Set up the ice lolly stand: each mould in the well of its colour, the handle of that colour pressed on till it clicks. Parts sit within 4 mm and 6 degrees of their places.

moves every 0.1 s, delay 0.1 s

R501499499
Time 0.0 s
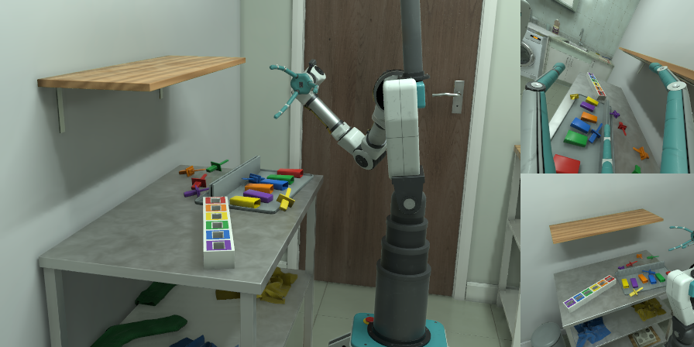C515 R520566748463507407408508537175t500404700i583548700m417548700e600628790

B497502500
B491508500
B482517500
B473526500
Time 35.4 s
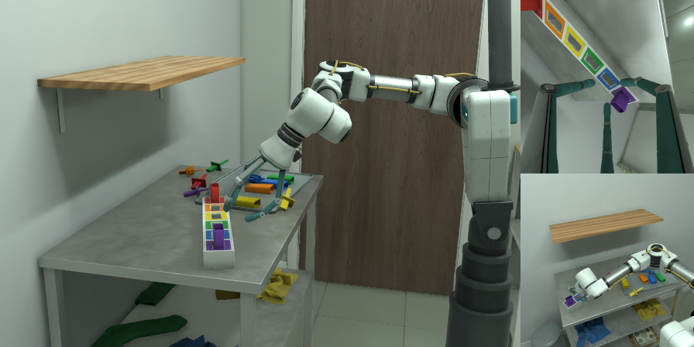C515 R485612586443582506523523405056t500466700i530518700m470517700e549547668

R515500582481534503500e512512575
R514503582483532503500
R513505582484531503500
R513506581484530504500
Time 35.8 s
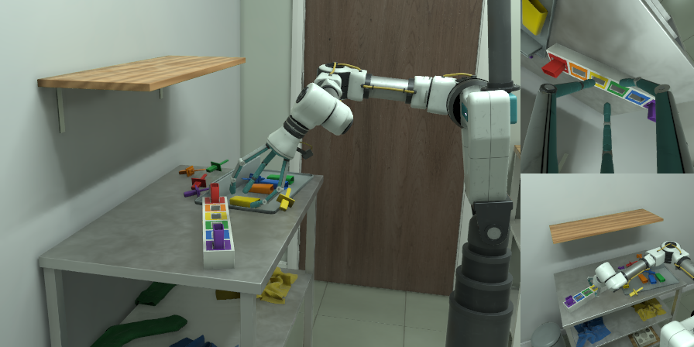C515 R489612612443582509487502401055t500466700i529517700m470517700e552550691

R512507581484530504500
R512508580484531504500e532521563
R511509579484532505500e534520558
R510511573485532506500e535520553
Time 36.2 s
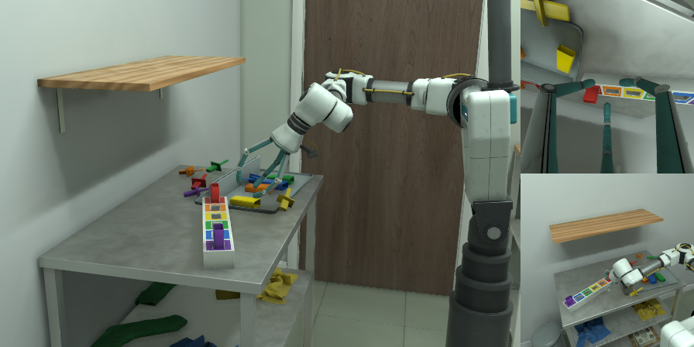C515 R492614635443581513460486409055t500466700i529517700m470517700e560557713

R508512566485531506500e533521545
R505513556486529506500
R504515546488525506500
R501516534491519505500
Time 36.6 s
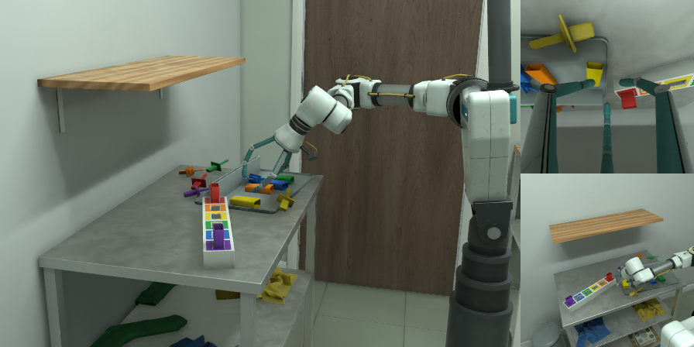C515 R494618657443581518434469431055t500466700i529517700m470517700e571563728

R500516523495512503500
R499512512
hold
hold
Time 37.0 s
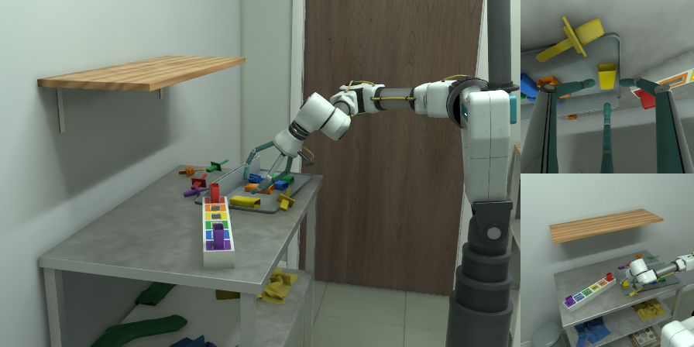C515 R494623667443580521425461446055t500466700i529517700m470517700e575568733

hold
R501499499
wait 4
R501498498
hold
hold
R499505498
R497512498
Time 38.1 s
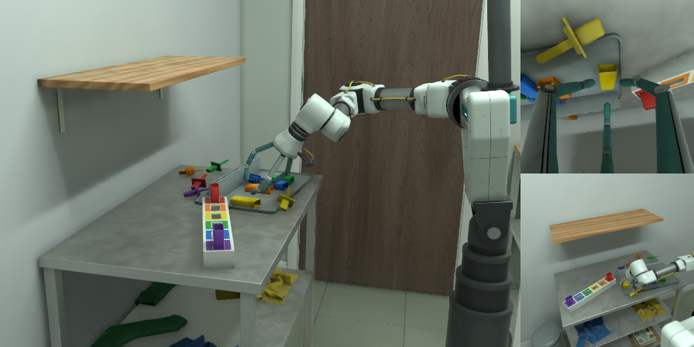C515 R494624667444580521425461446055t500466700i529517700m470517700e576569733

R496518498
R496518498
R497516499
R498514500
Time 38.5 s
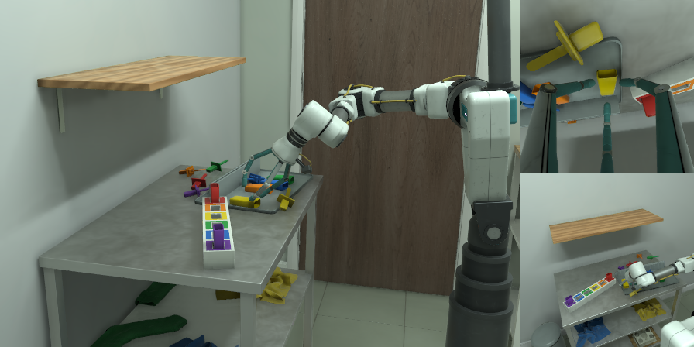C515 R493629667444580521425461446055t500466700i529517700m470517700e575571732

R498512500e502504501
R499509500
R499505499
hold
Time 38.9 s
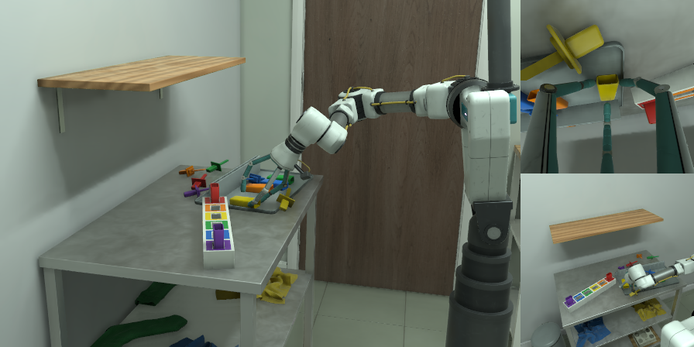C515 R492633667444580521425461446055t500466700i529517700m470517700e575573732

hold
Rt500503500i497498500m503498500
Rt500509500i493496500m508496500
Rt500502499i498499499m503498499
